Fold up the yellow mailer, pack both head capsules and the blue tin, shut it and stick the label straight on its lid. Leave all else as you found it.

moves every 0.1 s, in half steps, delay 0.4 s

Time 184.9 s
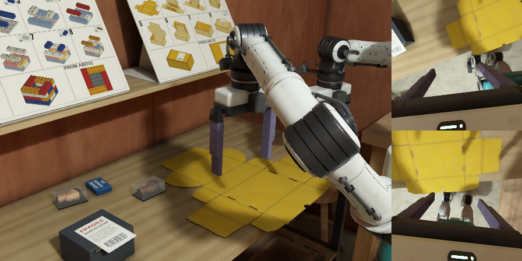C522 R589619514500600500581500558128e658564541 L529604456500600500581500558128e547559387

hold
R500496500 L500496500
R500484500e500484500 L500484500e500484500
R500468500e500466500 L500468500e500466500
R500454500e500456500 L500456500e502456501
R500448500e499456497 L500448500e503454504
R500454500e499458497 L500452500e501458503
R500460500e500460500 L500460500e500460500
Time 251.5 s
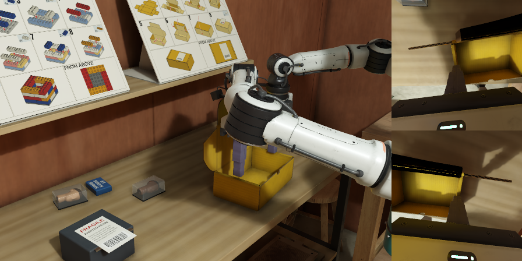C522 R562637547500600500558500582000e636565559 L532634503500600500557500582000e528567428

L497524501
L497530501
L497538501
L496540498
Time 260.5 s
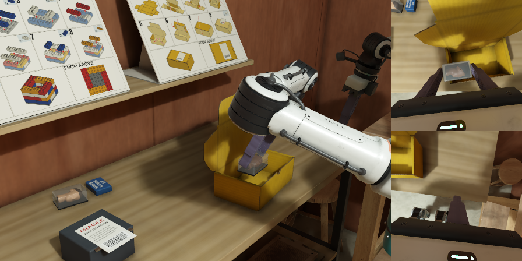C522 R617621560481597517566500575000e702564570 L545625512465591524558500582082e533558434

L503564508
L499552502
L498546499500500500500
L500542500
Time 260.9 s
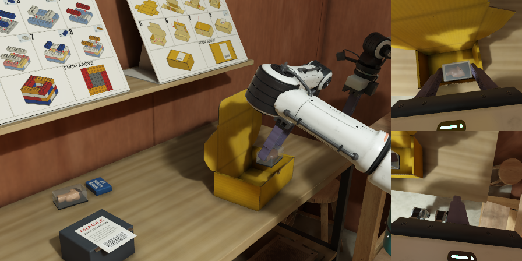C522 R617621560481597517566500575000e702564570 L556631529465591524557500582082e540560449

L500530500
L500518500
L500508500
L500502500500500500507
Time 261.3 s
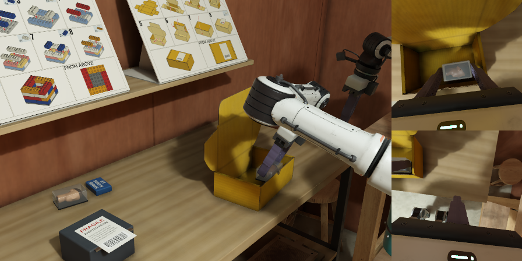C522 R617621560481597517566500575000e702564570 L556644530465591524557500582082e540567452

hold
hold
hold
hold
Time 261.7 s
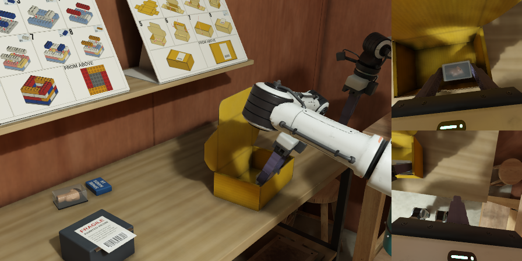C522 R617621560481597517566500575000e702564570 L556649530465591524557500582082e539569453

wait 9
L500444500e505468491
L500392500500500500529e508444481
L499404497e506452480
L497442494500500500500
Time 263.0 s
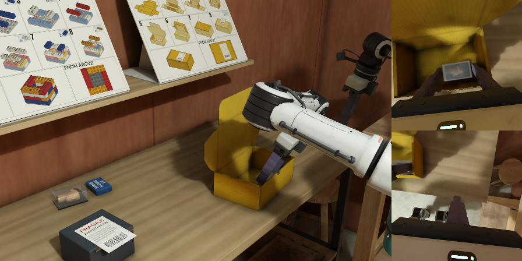C522 R617621560481597517566500575000e702564570 L556649530465591524557500582089e539569453

L492468489502502501500
L488482480501504503500
L480486469501504503500
L474488459501502503500
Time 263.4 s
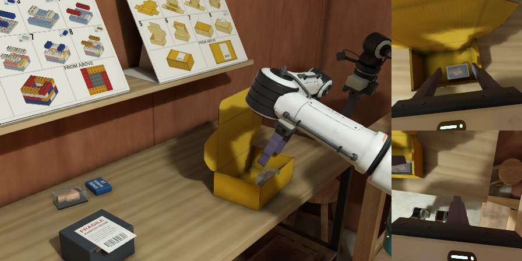C522 R617621560481597517566500575000e702564570 L557633530465591525557499582089e541561450

L467490447501502503500
L463490438502502501500
L455492427502502501500e469498413
L449492417501502503500e472500402
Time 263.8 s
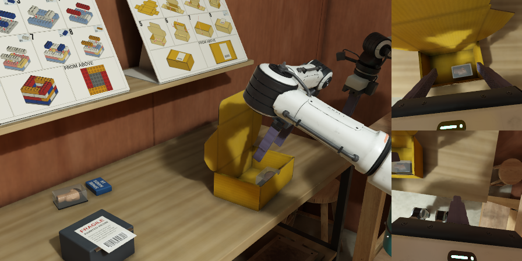C522 R617621560481597517566500575000e702564570 L553627524465590527559499581118e537558441

L443494407501502503500e476510386
L437496397499502502500e481522373
L432496388499502502500e491534358
L427496380501504503500e508544346
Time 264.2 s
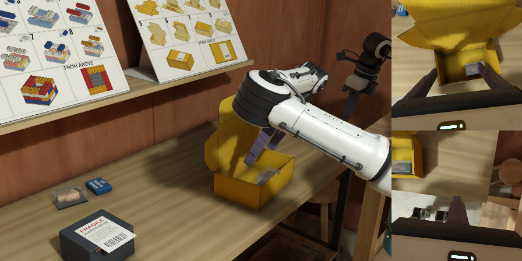C522 R617621560481597516566501575000e702564570 L545625511464589529560499580118e531558428

L419498370e527560336
L414498362499502502500e548574340
L410500353499502502500e571586348
L409500351499502502500
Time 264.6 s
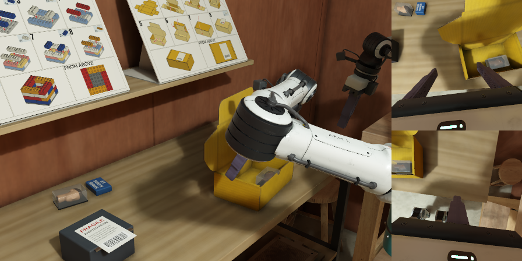C522 R617621560481597516566501575000e702564570 L532624489463588530562499578118e528563399

L422500373499500502500
L443502407499500502500
L468500449
hold
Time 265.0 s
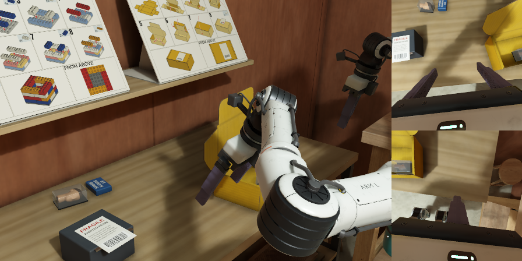C522 R617621560481597516566501575000e702564570 L514623458463587533565499576118e539579362

hold
hold
hold
hold
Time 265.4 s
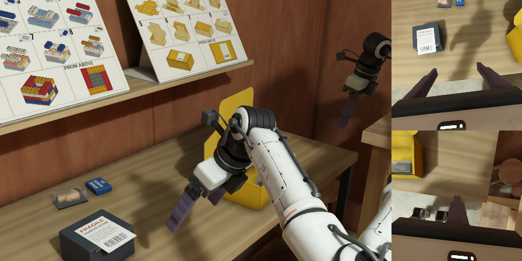C522 R617621560481597517566500575000e702564570 L502623437463586534566498575118e552591349

B505500495
B517500481
R498502504500502500500 L498502504 B532499466
R499504506 L496504507 B540498457
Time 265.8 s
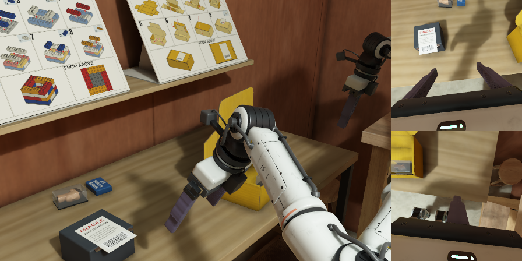C522 R617621560481597517566500575000e702564570 L502623437462587533565499576118e552591349

B538498459
B526499472
B510500489
R500496496 L502498492
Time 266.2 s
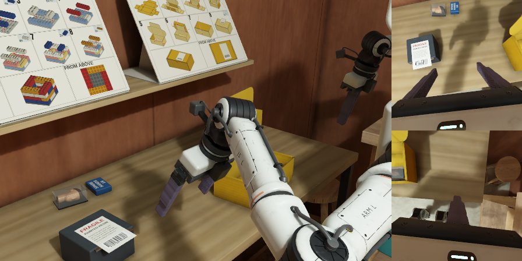C522 R619620569482597519572500569000e703564572 L494623454465586536570499571118e541591359

hold
hold
R499502502
hold
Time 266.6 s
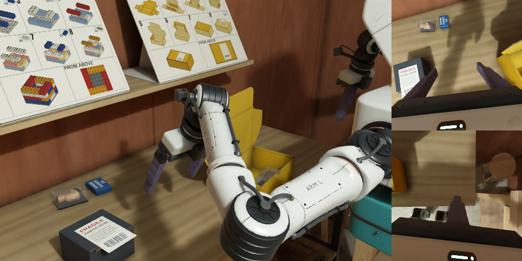C522 R621621578483597519577500564000e706564575 L488624473468587538575499566118e525591378

hold
hold
L461508514504500502500
L423516527504502505500
L408520533506502505500
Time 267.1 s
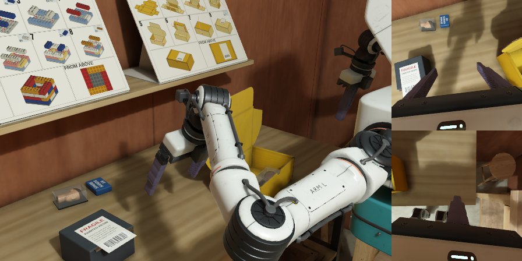C522 R621621577483597519577500564000e706564575 L489623471467587538575499566118e526591377

L410516534508502506500
L411516532508502506500
L411518532505502507500
L410518534505502507500
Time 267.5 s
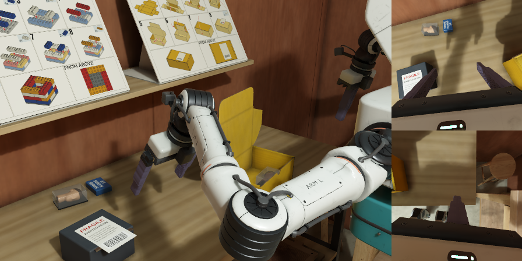C522 R621621577483597520577500564000e706564575 L478626475466585540576499565118e524589379

L408518533508502506500
L408518533508502506500
L408516533507502508500e474484554
L410516534507502508500e477484556
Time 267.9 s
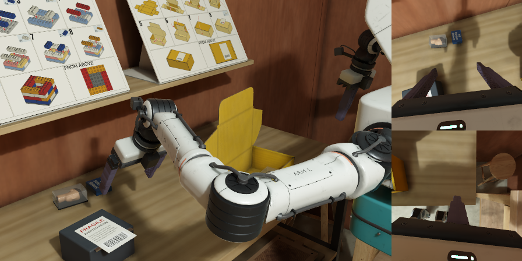C522 R621621577483597520577500564000e706564575 L458630482464582545577499564118e519586386

L413516531507500508500
L428512525506500505500
L448508518504500505500
L472504510
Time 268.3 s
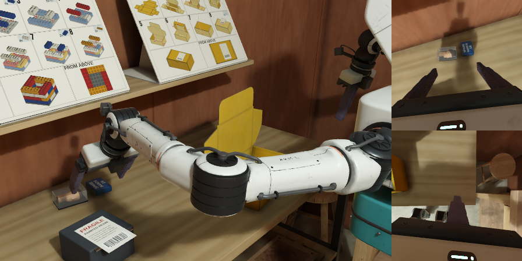C522 R621621577483597520577500564000e706564575 L438634489462578550578499562118e513582396

hold
hold
hold
hold
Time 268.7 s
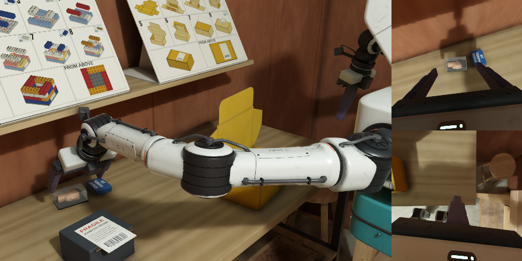C522 R621621577483597520577500564000e706564575 L424636494459575552579500562118e509582409

hold
L498500499
hold
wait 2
L490520515
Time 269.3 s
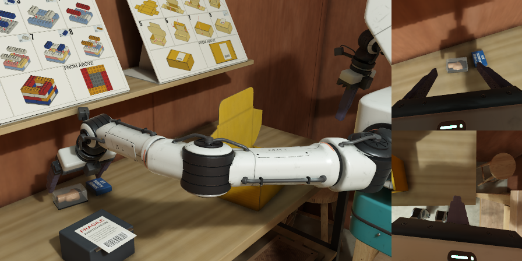C522 R621621577483597519577500564000e706564575 L424636494459574553579500562118e508582409

L477540531
L473550538
L473546533
L479536527
L485526519
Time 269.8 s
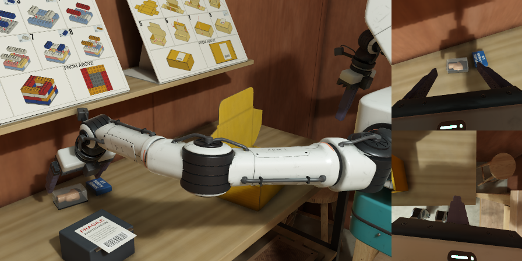C522 R621621577483597520577500564000e706564575 L423638495459574553579500562118e508583411

L492512511
hold
hold
L501500498500500500462
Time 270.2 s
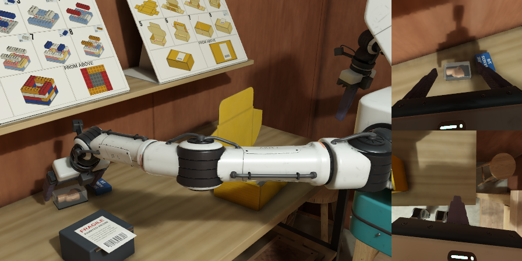C522 R621621577483597520577500564000e706564575 L417648503459575553579500562118e506587424

hold
L500500500
hold
hold
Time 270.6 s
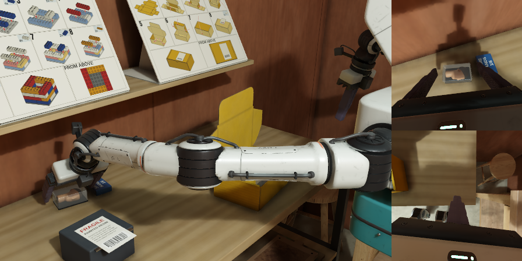C522 R621621577483597520577500564000e706564575 L416649504459574553579500562118e505589427

hold
L502496496
L516476479
L530456459e506470429
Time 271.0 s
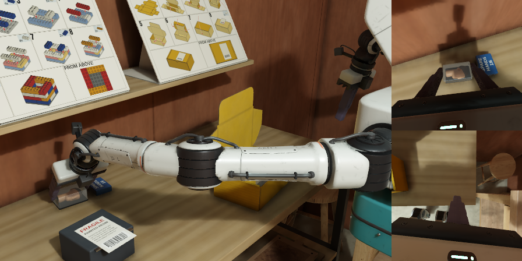C522 R621621577483597519577500564000e706564575 L416649504459575553579500562082e505589426

L540454446e513472414
L541462447e517480421
L527480467
hold
L502502501
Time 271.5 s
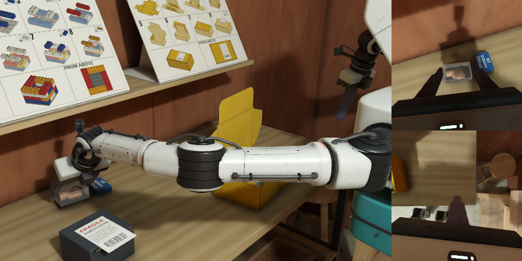C522 R621621577483597519577500564000e706564575 L420644499459574552579500562082e506585418

hold
L507496499
L542482488496500498500
L579468478494498495500
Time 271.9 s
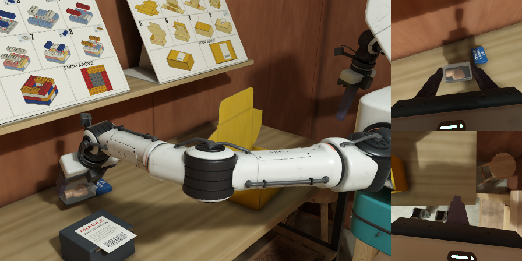C522 R621621577483597519577500564000e706564575 L426639492459574553579500562082e509583406

L598462472494498495500
L600464473494500495500
L600470473492500494500
L602472474492498494500
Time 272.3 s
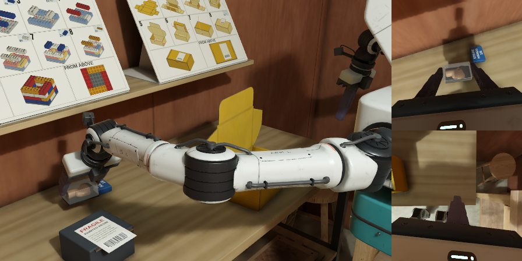C522 R620621577483597519577500564000e706564575 L430638491459575552579500562082e510582403

L604476473488498489500
L607480473482498484500
L608482471481498481500
L608482471479498480500
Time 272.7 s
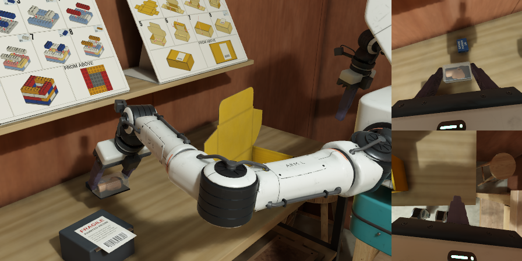C522 R621621577483597519577500564000e706564575 L452630486462579547578500563082e516584390

L608486475478498482500
L608490484478498482500
L607496495480496483500e485472528
L607498507483494484500e483462536
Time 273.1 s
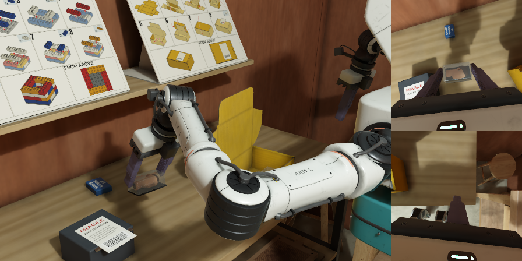C522 R621621577483597519577500564000e706564575 L475625480469587537576500564082e519585386

L610500522487494486500
L610500535490494488500
L594502554494492495500
L578502570502490501500
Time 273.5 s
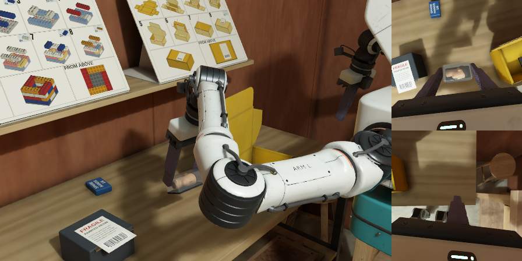C522 R621621577483597519577500564000e706564575 L498623477479595523575500566082e517581390

L569502584511490510500e489446594
L563502592518490516500e499444601
L561502595521490520500e507446612
L557504598523490521500e518452625
